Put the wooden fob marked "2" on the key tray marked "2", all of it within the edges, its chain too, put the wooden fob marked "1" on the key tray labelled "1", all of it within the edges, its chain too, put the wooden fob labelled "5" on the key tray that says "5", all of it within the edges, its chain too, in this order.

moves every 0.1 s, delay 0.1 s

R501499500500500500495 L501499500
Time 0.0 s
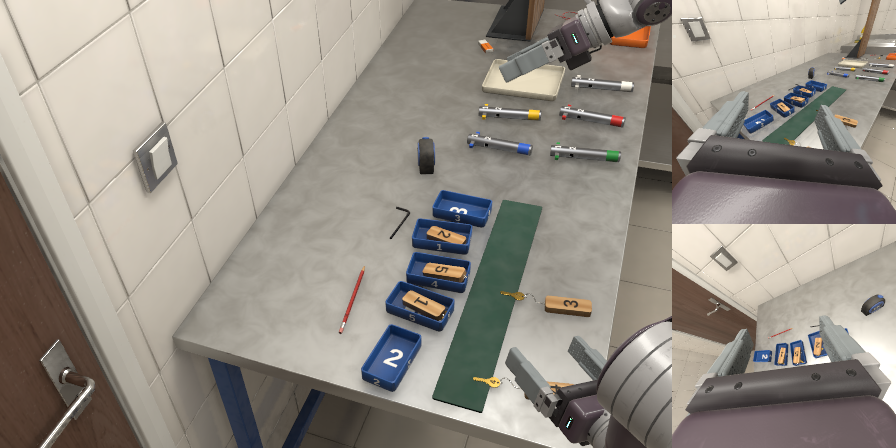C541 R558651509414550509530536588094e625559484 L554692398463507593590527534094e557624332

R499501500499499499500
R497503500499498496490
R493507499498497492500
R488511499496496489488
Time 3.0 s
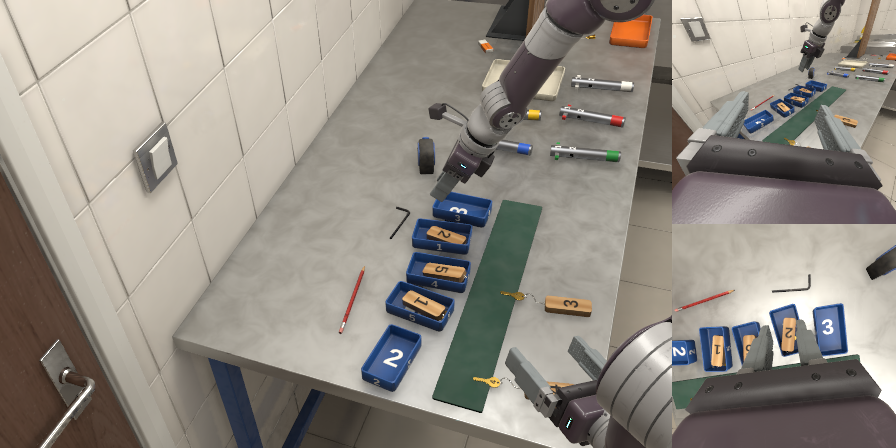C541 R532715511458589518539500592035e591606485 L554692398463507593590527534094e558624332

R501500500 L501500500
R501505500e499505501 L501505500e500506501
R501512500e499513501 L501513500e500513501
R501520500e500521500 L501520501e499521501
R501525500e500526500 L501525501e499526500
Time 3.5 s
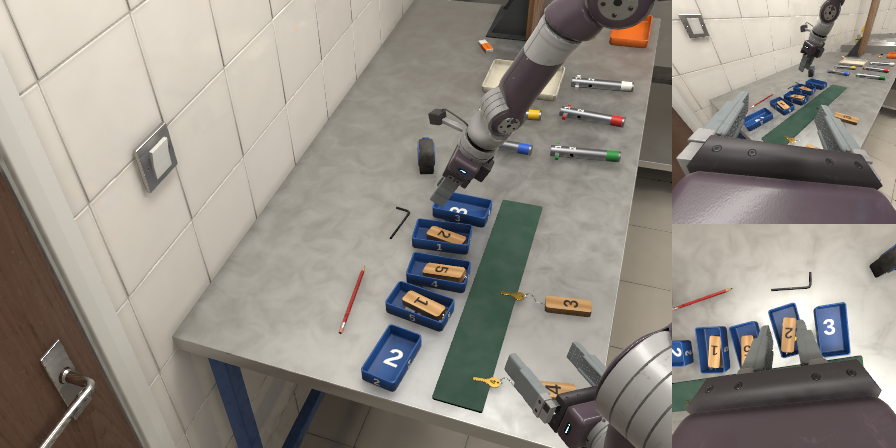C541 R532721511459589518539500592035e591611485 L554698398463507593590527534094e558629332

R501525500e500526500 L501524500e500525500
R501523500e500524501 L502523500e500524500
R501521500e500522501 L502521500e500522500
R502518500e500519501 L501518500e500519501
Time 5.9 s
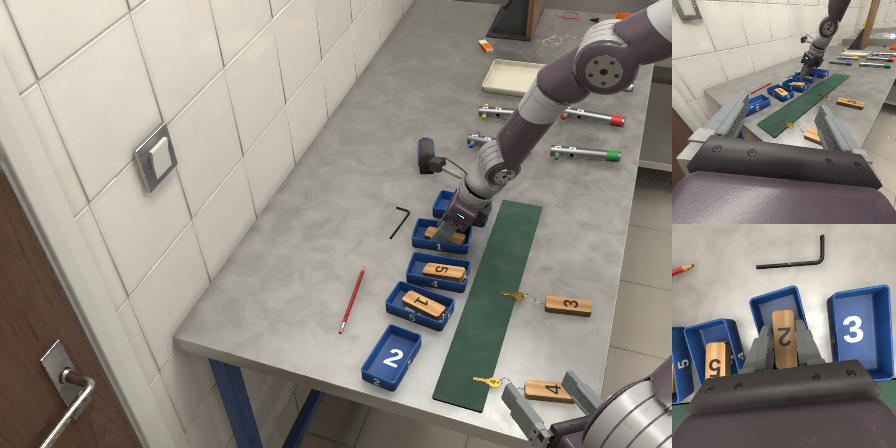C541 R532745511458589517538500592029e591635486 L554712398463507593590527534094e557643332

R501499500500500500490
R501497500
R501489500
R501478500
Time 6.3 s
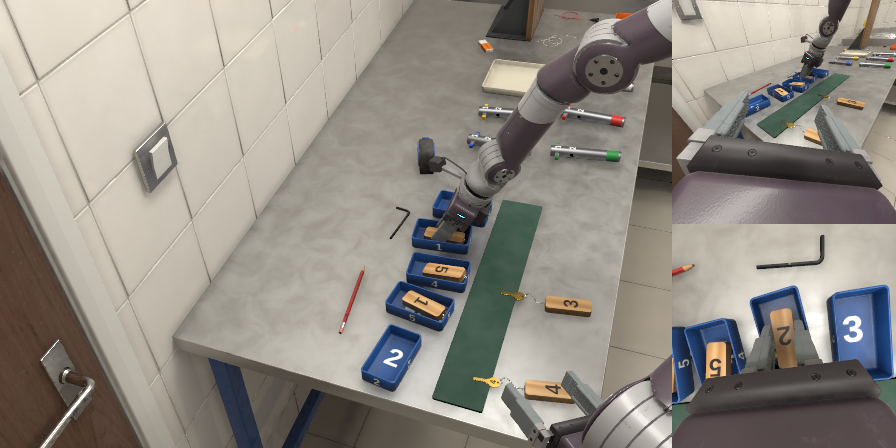C541 R532744511458589517538500592029e591635486 L554712398463507593590527534094e557643332

R498465499
R496456497500500501500
R495450496
R494451496
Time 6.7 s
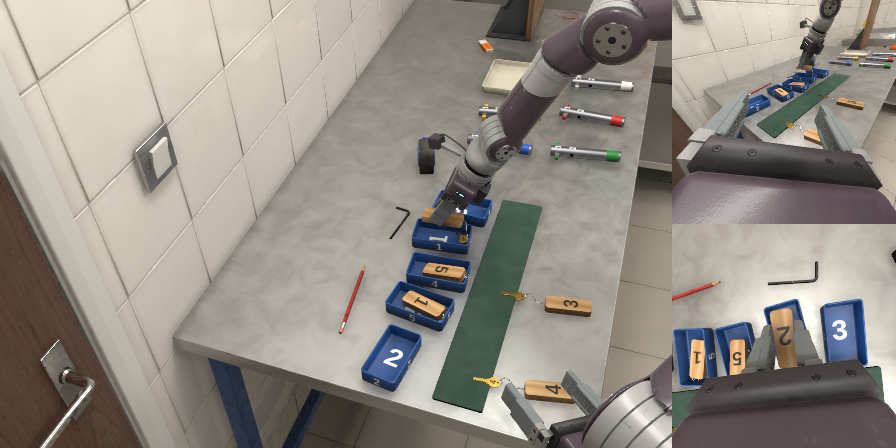C541 R530726511457588518538500592029e592617485 L554712398463507593590527534094e557643332

R495460496
R497471497500500500500
R498484498
hold
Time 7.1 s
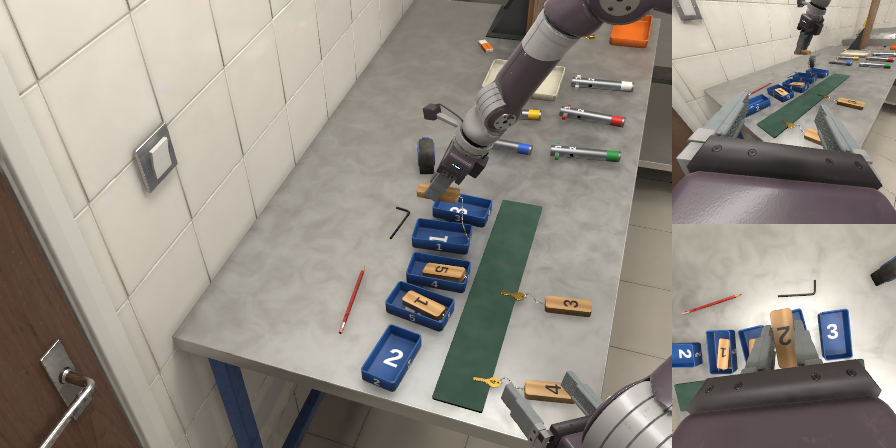C541 R528713509457588518538500592029e591606484 L554712398463507593590527534094e557643332

hold
hold
hold
hold
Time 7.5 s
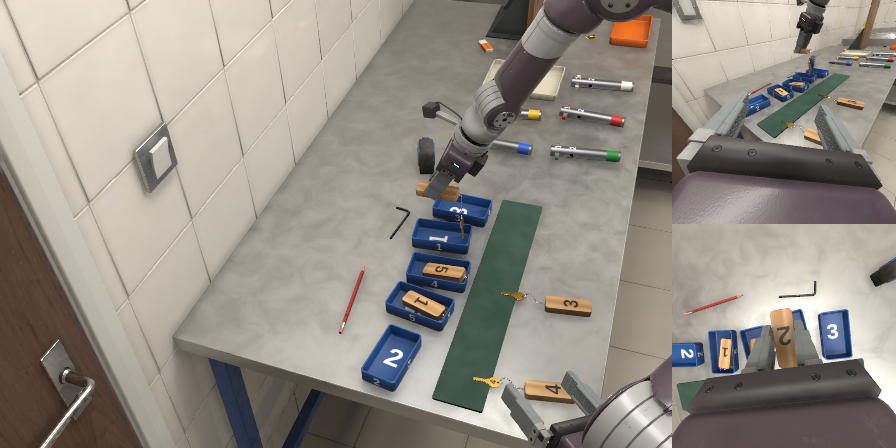C541 R528713509457588518538500592029e590605484 L554712398463507593590527534094e557643332

hold
hold
hold
hold
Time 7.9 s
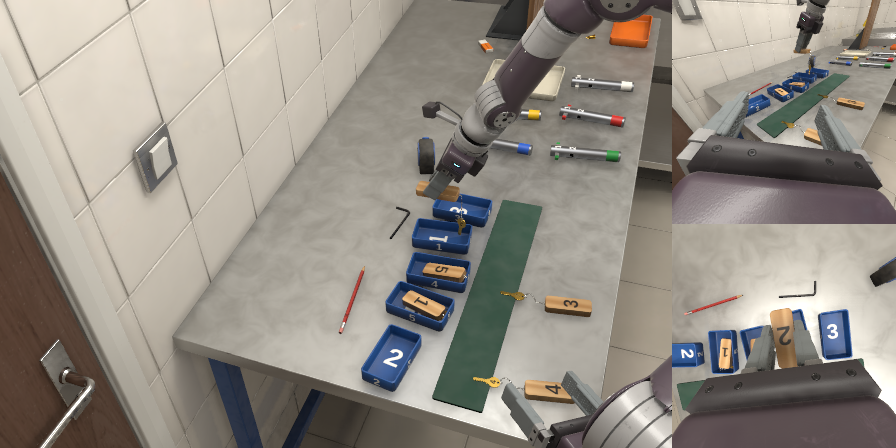C541 R528713509457588518538500592029e590605484 L554712398463507593590527534094e557643332

hold
hold
hold
hold
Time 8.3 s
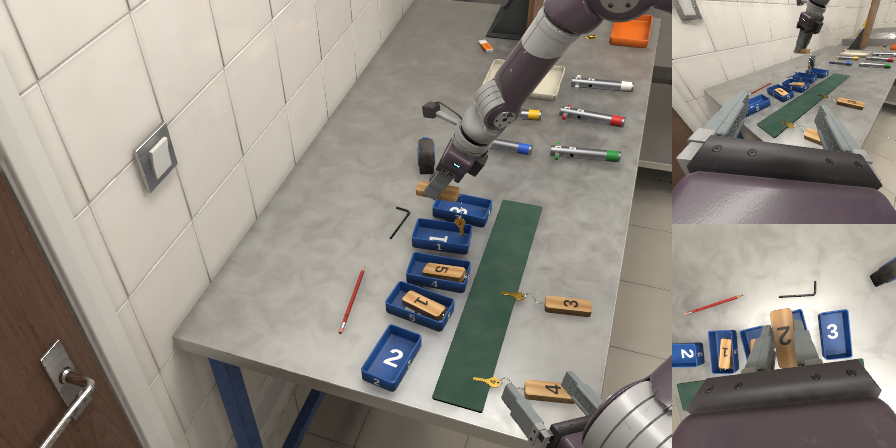C541 R528713509457588518538500592029e590605484 L554712398463507593590527534094e557643332

R499499493500496500500
R495499485500493500500
R492499475500489501500
R490500468499485501500
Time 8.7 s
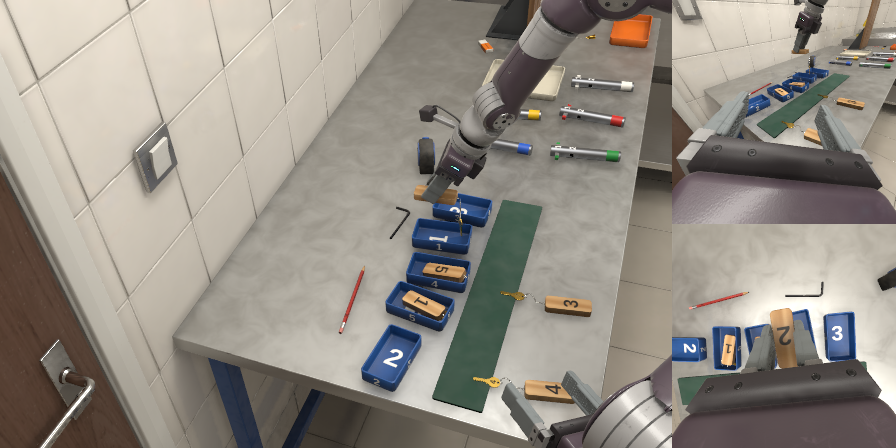C541 R526713503455588514529500596029e588604482 L554712398463507593590527534094e557643332

R489499465499484501500
R488499465499484501500
R488499464499483501500
R490500465499483501500
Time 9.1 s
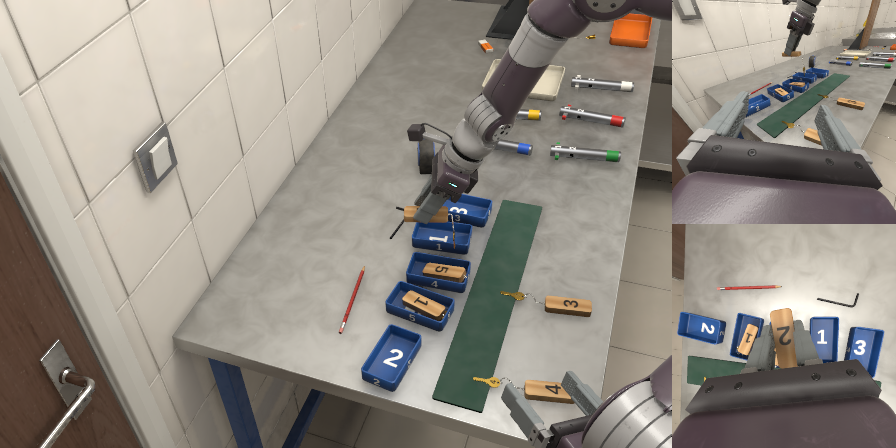C541 R520713489452588502506501600029e582602479 L554712398463507593590527534094e557643332

R489499465500484501500
R489499465500484501500
R490499466499484501500
R490499466499484501500
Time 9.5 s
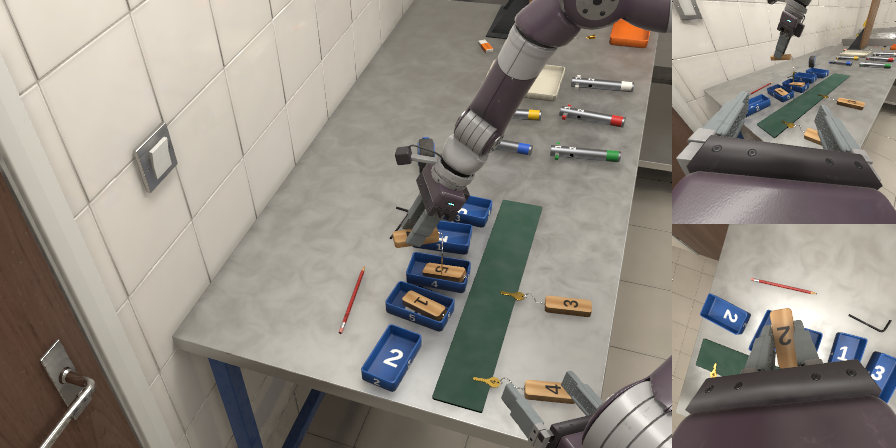C541 R514713474452587490482501598029e577602474 L554712398463507593590527534094e557643332

R489498466499483501500
R489498466499484501500
R489498466499484501500
R489498466500484501500
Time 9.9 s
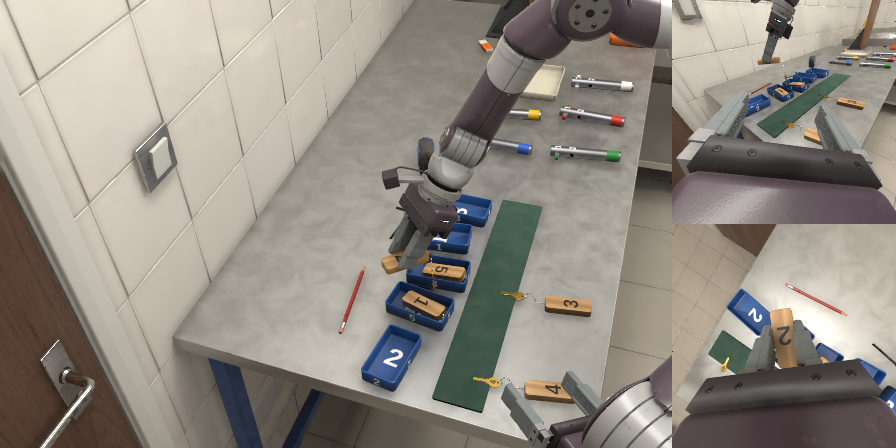C541 R509713459456587478458501591029e573604468 L554712398463507593590527534094e557643332

R489498466500484502500
R490498466499484502500
R490498466499484501500
R490498466499484501500
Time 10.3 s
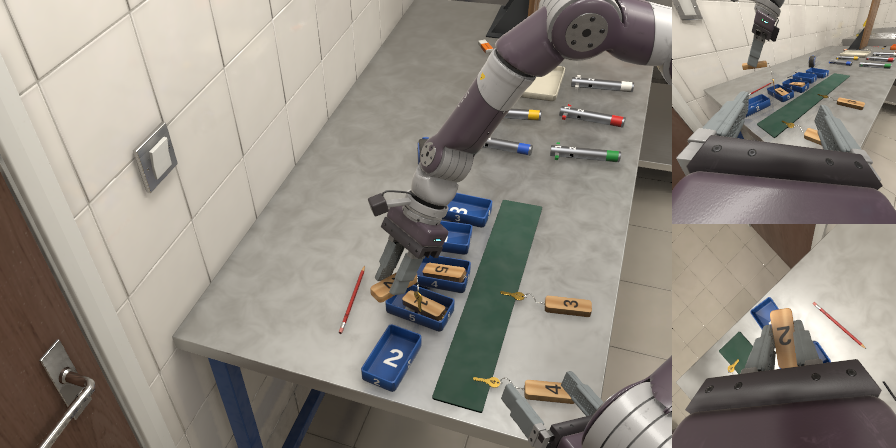C541 R504713445460586469440501580029e571607464 L554712398463507593590527534094e557643332

R489498467499484501500
R489497467499484501500
R490498467499484501500
R491498468499485502500
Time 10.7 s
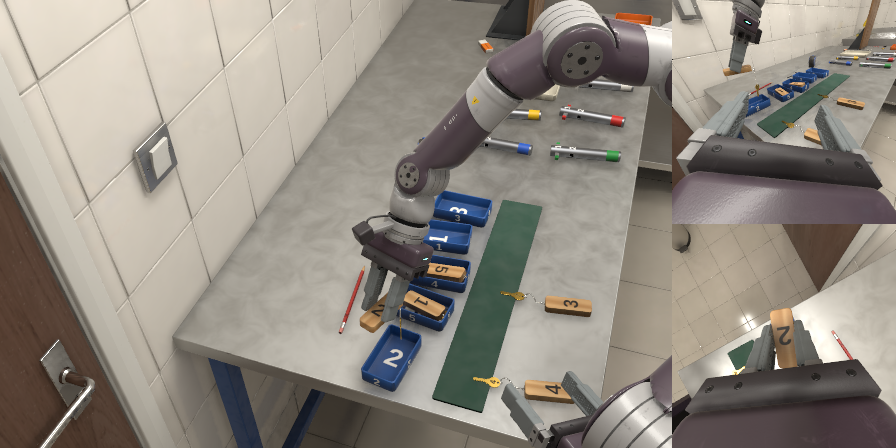C541 R498712429470586459421501561029e567615457 L554712398463507593590527534094e557643332

R493498474499487502500
R495499482499491501500
R498507492499495501500
R500516500
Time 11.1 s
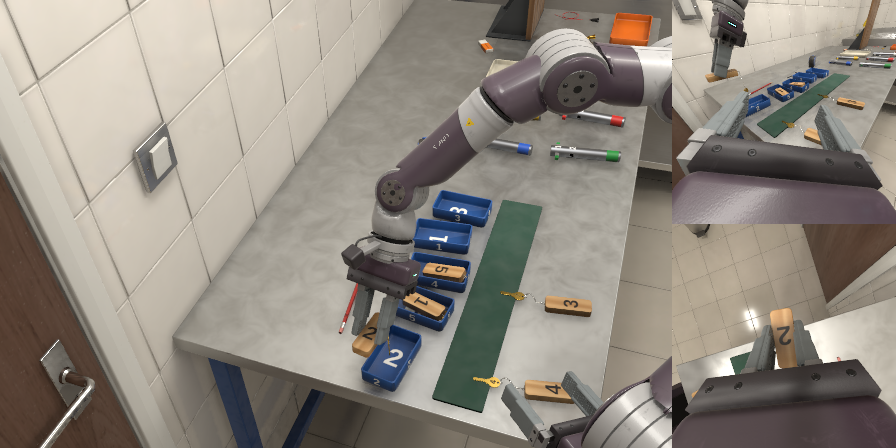C541 R496714421475586455413500549029e565622454 L554712398463507593590527534094e557643332

R502525505500500500500
R504529509
R511523521501500500500
R517515532502500500500
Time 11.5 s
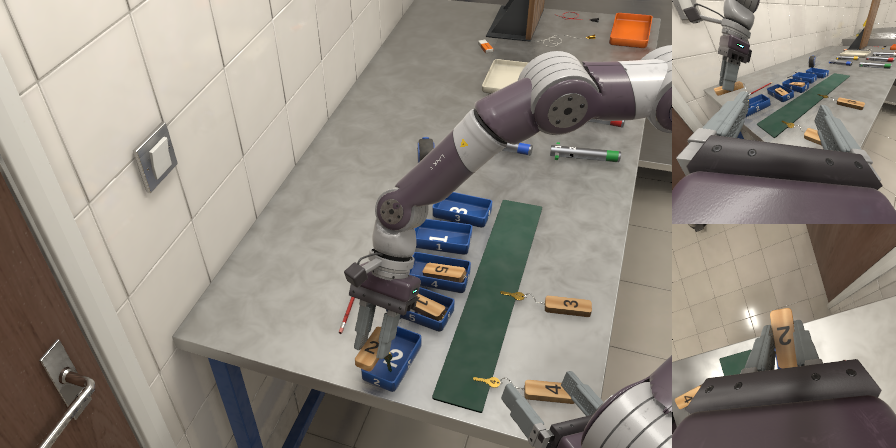C541 R497725425475586455413500549029e564629456 L554712398463507593590527534094e557643332

R516517528502500499500
R511524517502500498500
R506525508503500499500
R503521504
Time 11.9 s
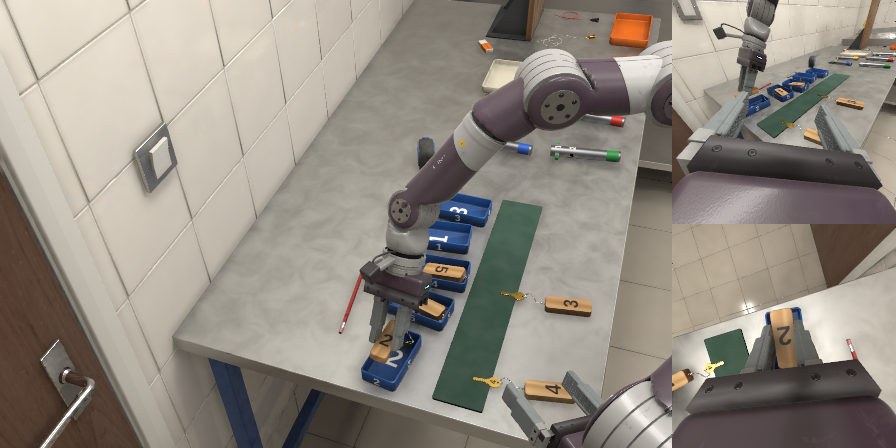C541 R502734433477588458413500549029e563633460 L554712398463507593590527534094e557643332

R502511502501501500500
hold
R502498501500500500500
hold
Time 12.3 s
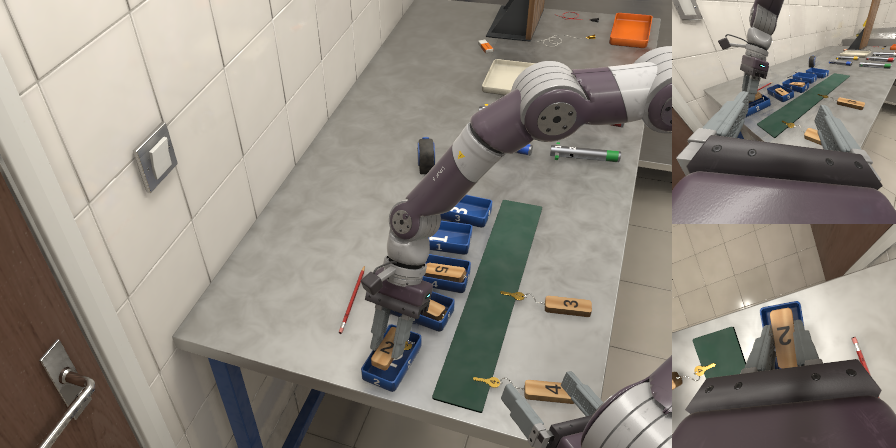C541 R502737434477588459413500549029e563635460 L554712398463507593590527534094e557643332

hold
hold
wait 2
R501501501
R501503501
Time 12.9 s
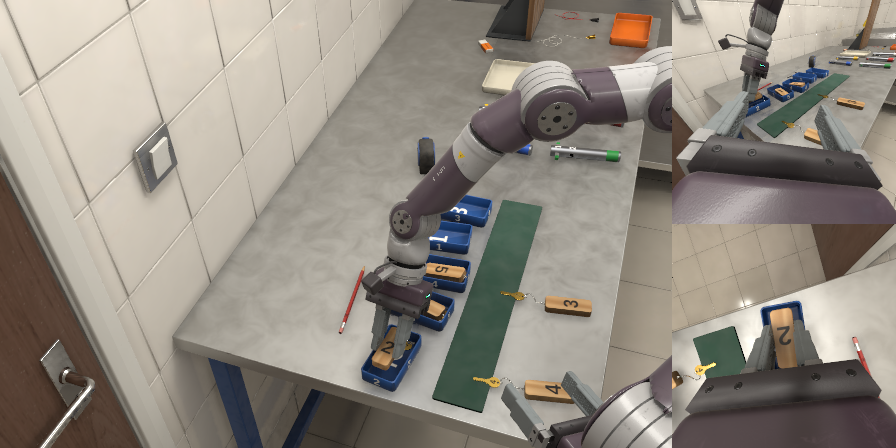C541 R502738434477588459413500549029e563636460 L554712398463507593590527534094e557643332

R502505501
R502505500
R502505500501500500500
R502504501
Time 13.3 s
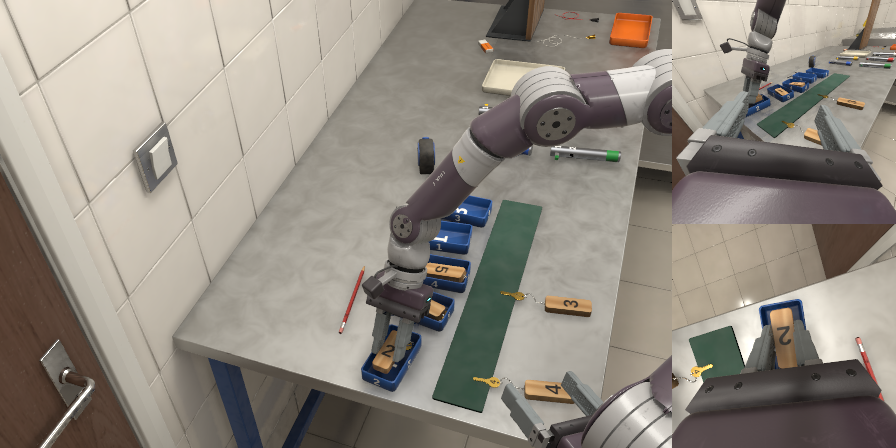C541 R503740433477588459413500549029e563638459 L554712398463507593590527534094e557643332

R501504501
R501505501
R502505501
R502505501
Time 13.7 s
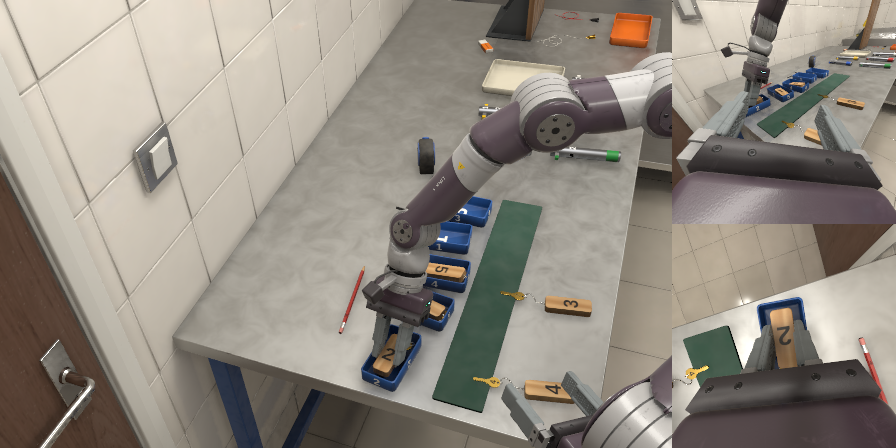C541 R503743434477589460413500549029e563640459 L554712398463507593590527534094e557643332

R501504500
R501504500
R501504501500500500510
R501502501500500500506
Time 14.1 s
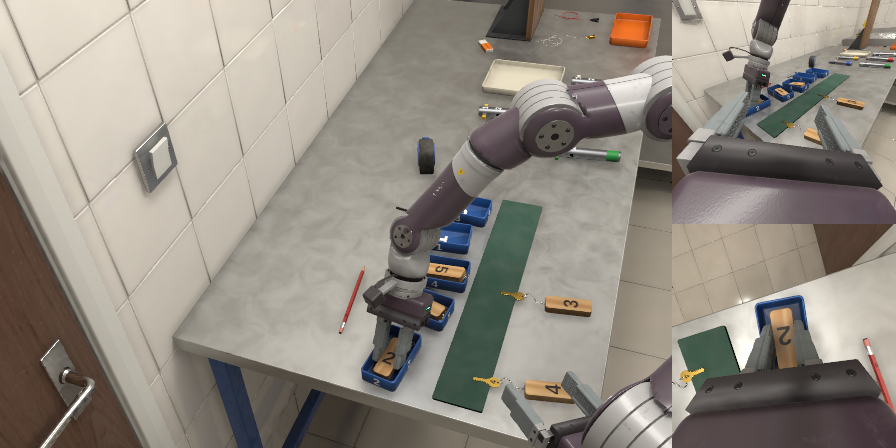C541 R503745434477589460413500549031e563643459 L554712398463507593590527534094e557643332

hold
hold
hold
hold
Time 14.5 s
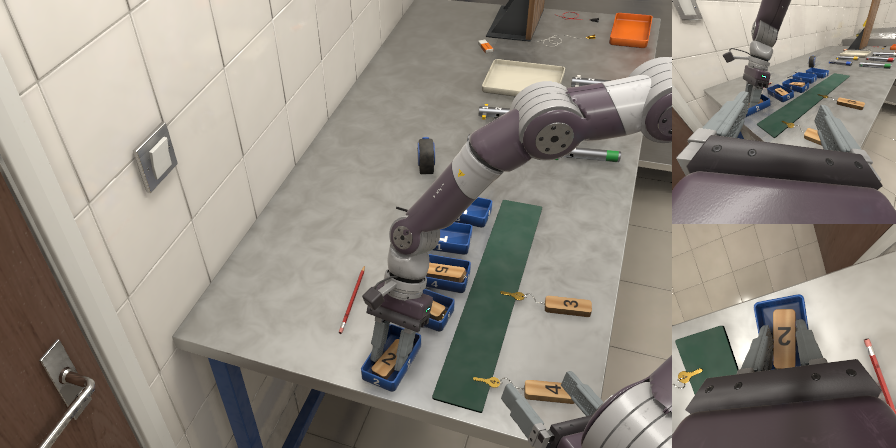C541 R503745434477589460413500549035e563643459 L554712398463507593590527534094e557643332

hold
R502489501
R502478501
R504470504499503500500
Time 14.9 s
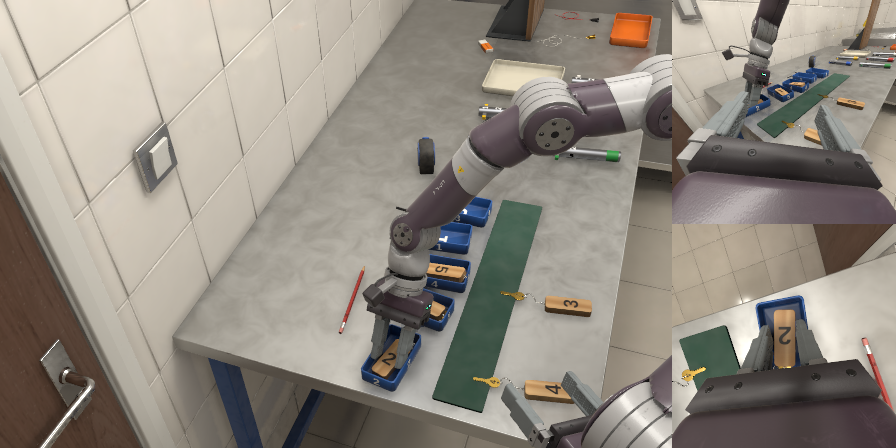C541 R503741434477589460413500549035e563638459 L554712398463507593590527534094e557643332

R506468507499508500500
R506479509500513499500
R506492510500517499500
R507499510500519499500
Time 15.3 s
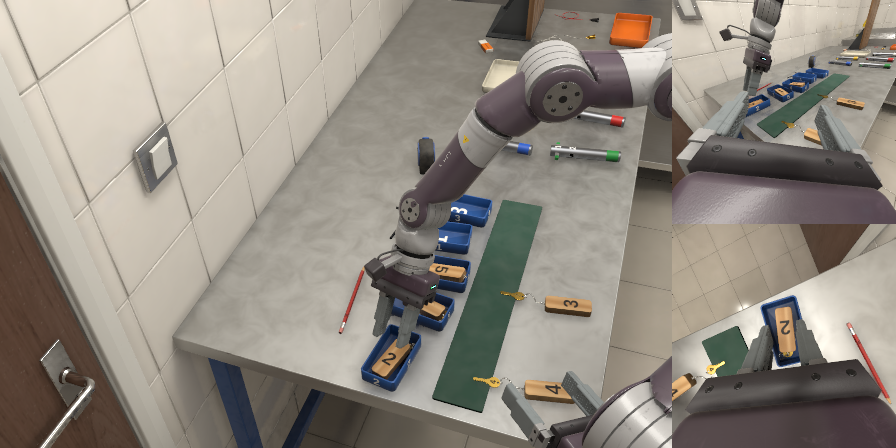C541 R504732437471588464423501564035e565626460 L554712398463507593590527534094e557643332

R507500510500519499500
R507500510500519499500
R507499510500519500500
R507499510500518500500
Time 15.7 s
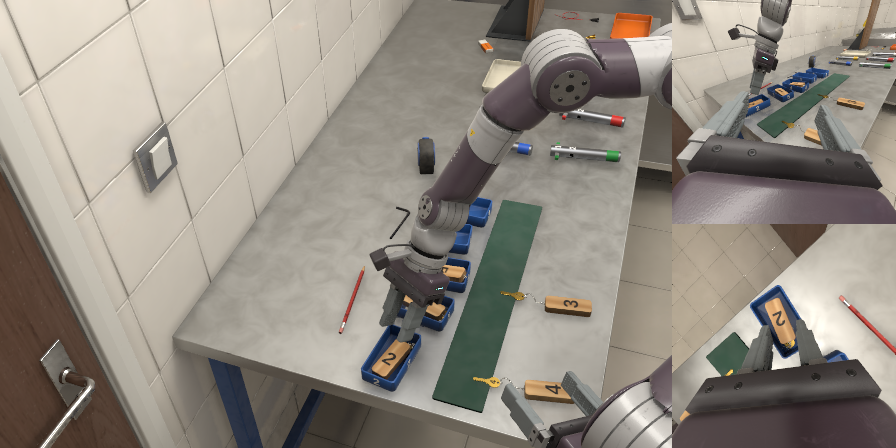C541 R507733441462589473444501583035e566623459 L554712398463507593590527534094e557643332

R508499511500519499500e504494496
R508499511500519499500e504494495
R508500510501519500500
R508500510501519500500
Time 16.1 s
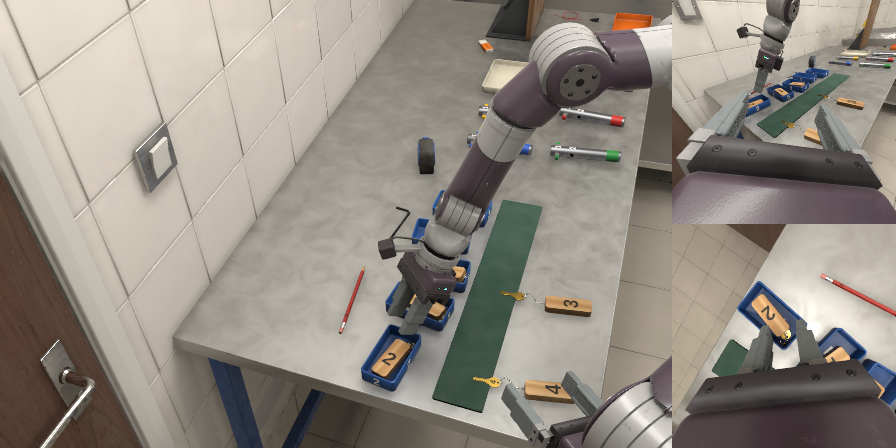C541 R509733445457589485470501595035e569621457 L554712398463507593590527534094e557643332

R508499511500520499500 L501499501
R508499511500520499500
R509499510500519500500
R509499510500519500500
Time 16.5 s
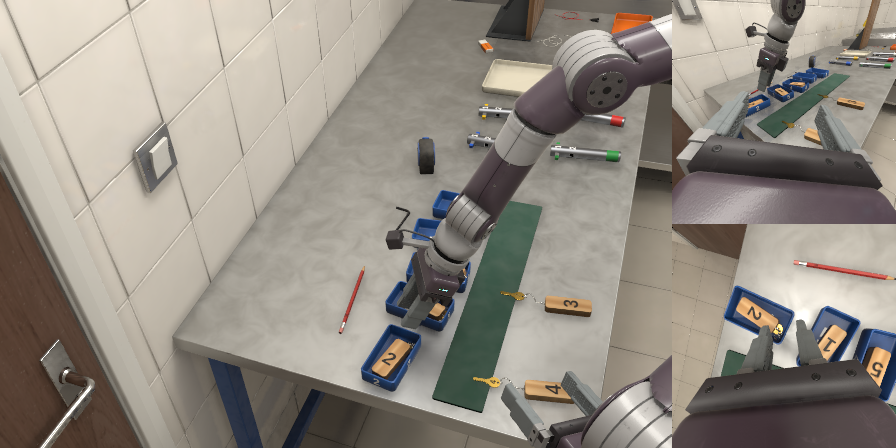C541 R512732449455589497495501600035e576623455 L554712398463507593590527534094e557643332

R509500511500519499500
R509501511500519499500
R508500511500520500500
R508500511501519500500
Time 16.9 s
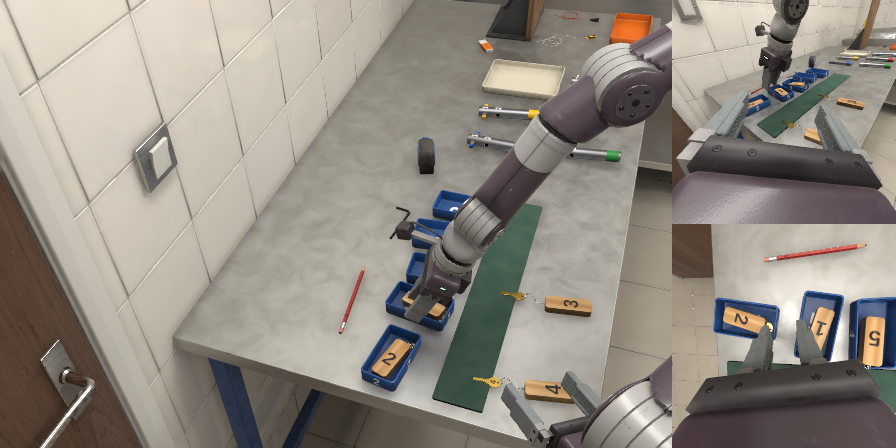C541 R515733453457590509523501597035e585628454 L554712398463507593590527534094e557643332

R509500511501519500500
R511501513500518500500
R512502515500516500500
R513504517500511499500
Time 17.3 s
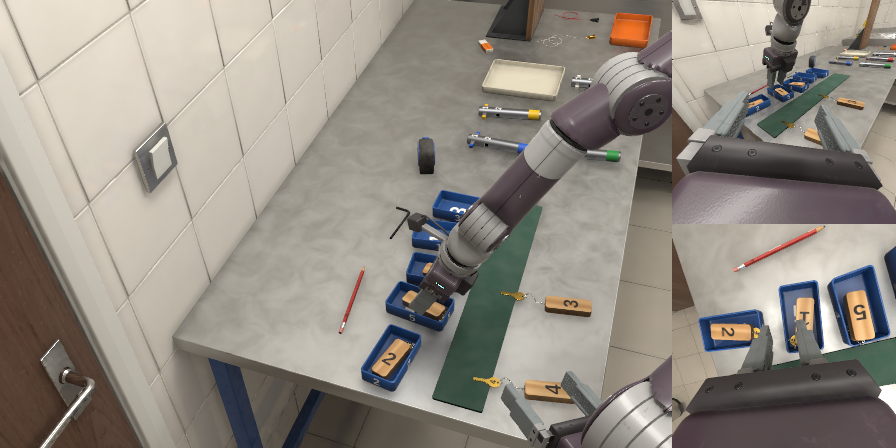C541 R520733459462590522551501586035e589631454 L554712398463507593590527534094e557643332

R514506516
R509507510500501500500
R503506504
hold
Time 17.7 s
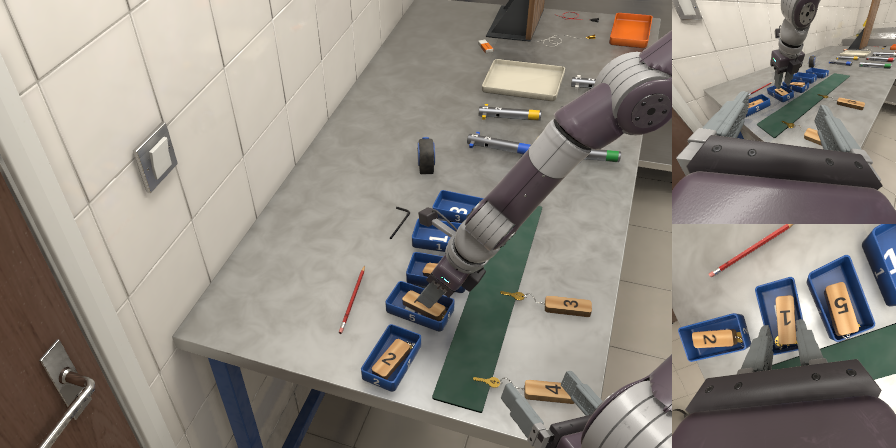C541 R523736463463590523555501584035e591633455 L554712398463507593590527534094e557643332

R501501500
hold
hold
hold
R502505500501500500500
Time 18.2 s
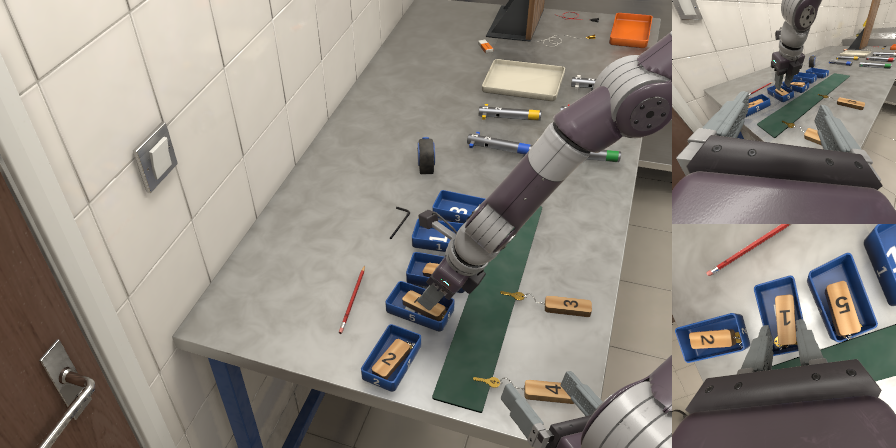C541 R523737463463590523555501584035e591633455 L554712398463507593590527534094e557643332

R502511500
R501513500
R501512500
R501511501
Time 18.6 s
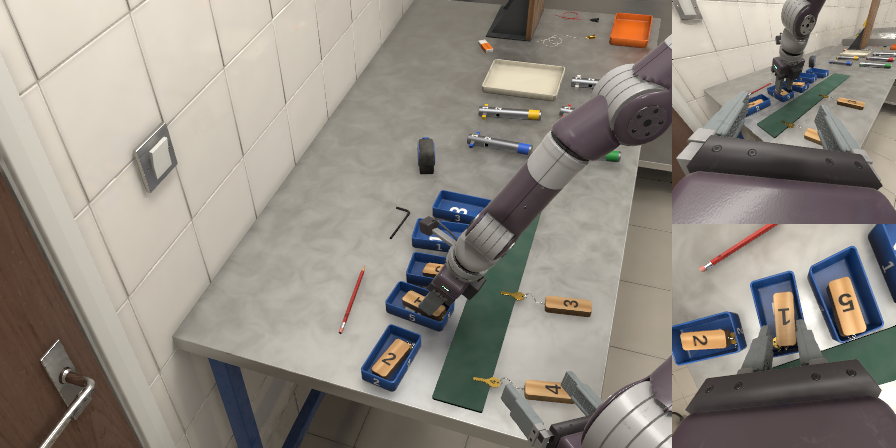C541 R523742463464590524555500584035e590638455 L554712398463507593590527534094e557643332

R502511501
R501506501
hold
hold
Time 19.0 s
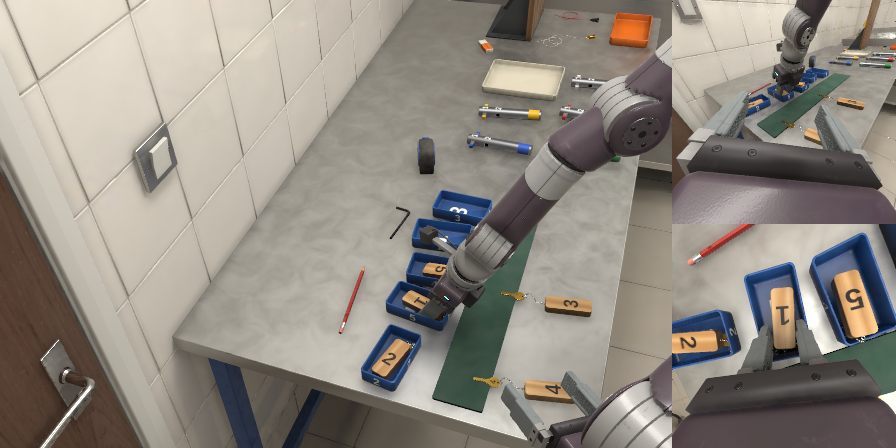C541 R523745463464590524555500584035e589641455 L554712398463507593590527534094e557643332

R501499500500500500483
hold
hold
hold
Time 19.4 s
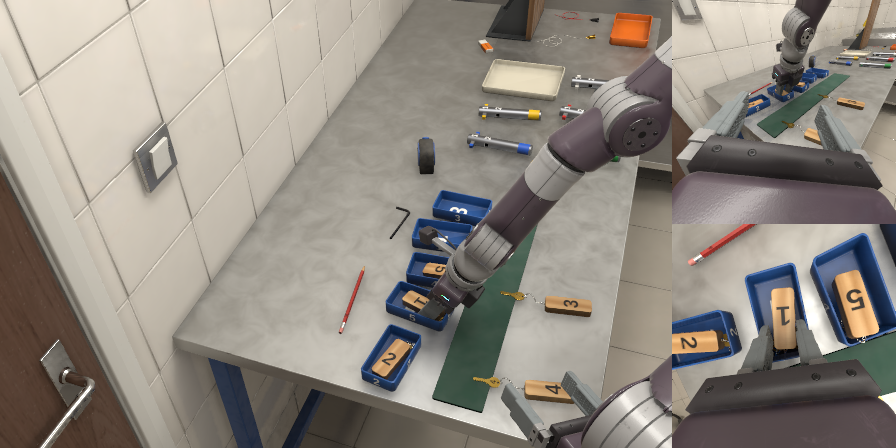C541 R523745463464590524555500584035e589641455 L554712398463507593590527534094e557643332

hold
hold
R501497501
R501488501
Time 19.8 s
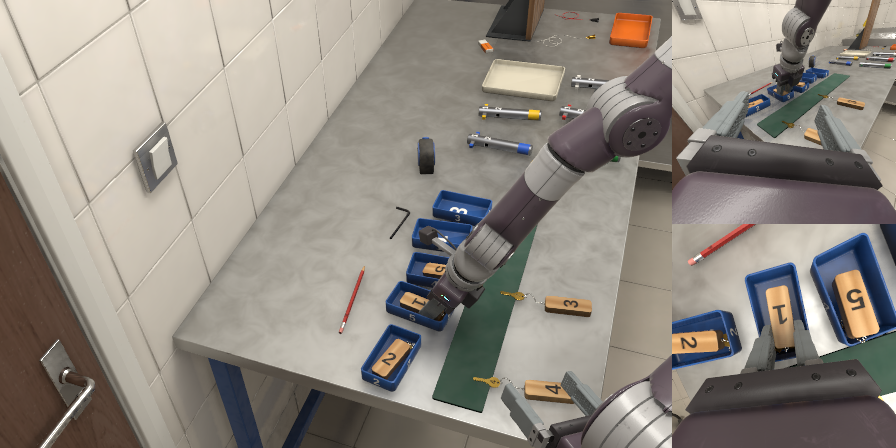C541 R523745463464590524555500584029e589640455 L554712398463507593590527534094e557643332

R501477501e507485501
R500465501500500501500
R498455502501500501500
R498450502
